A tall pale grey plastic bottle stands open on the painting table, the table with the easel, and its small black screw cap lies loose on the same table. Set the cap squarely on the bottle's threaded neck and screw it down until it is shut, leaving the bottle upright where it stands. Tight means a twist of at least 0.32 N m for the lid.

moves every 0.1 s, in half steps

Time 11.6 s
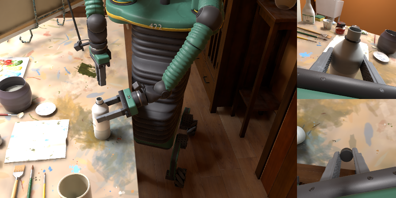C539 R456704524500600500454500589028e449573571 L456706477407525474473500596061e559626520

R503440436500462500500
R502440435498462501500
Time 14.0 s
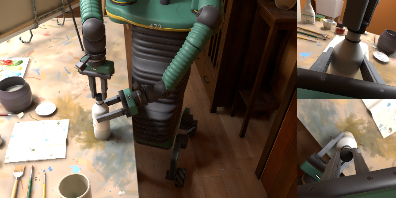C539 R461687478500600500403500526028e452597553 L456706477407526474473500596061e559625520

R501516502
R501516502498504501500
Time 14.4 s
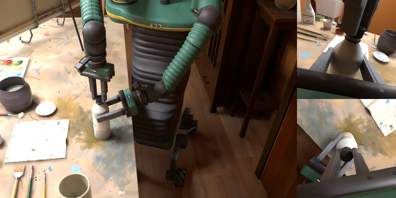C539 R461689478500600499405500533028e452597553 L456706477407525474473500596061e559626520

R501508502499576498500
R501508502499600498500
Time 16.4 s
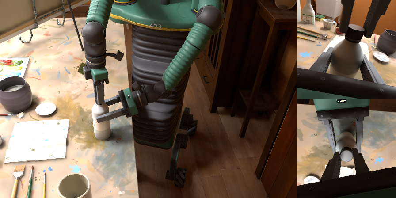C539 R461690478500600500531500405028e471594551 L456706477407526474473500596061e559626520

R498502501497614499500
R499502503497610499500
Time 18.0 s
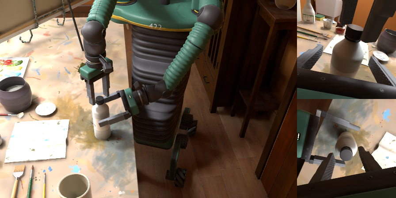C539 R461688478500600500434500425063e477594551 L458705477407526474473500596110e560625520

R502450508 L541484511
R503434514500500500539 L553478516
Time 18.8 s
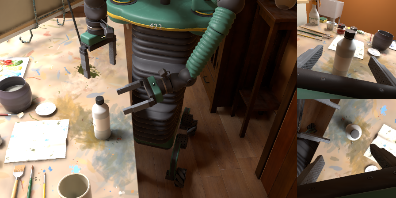C539 R462664490500600499434499425109e479575564 L480695483407526474473500596110e576609521

R499488514 L510488506
hold
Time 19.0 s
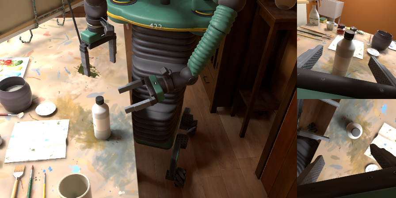C539 R462663491500600499434500425109e479573565 L481694484407526474473500596110e576608522

hold
hold
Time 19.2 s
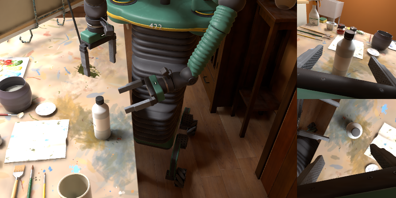C539 R462663490500600500434500425109e479573565 L481694483407526474473500596110e576608522

hold
hold
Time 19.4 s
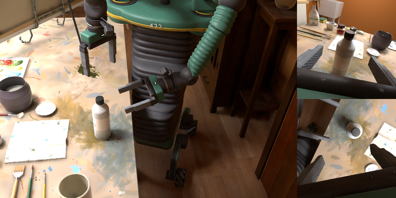C539 R462663490500600500434500425109e479573565 L481694483407526474473500596110e576608522

hold
hold
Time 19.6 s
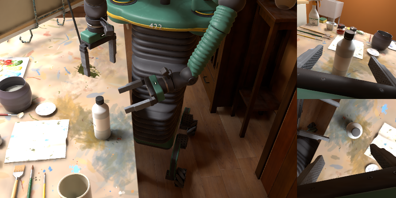C539 R462663490500600500434500425109e479573565 L481694484407526474473500596110e576608522

hold
hold
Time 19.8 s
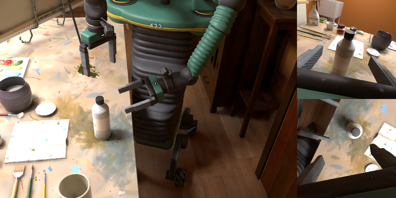C539 R462663490500600500434500425109e479573565 L481694483407526474474500596110e576608522

done
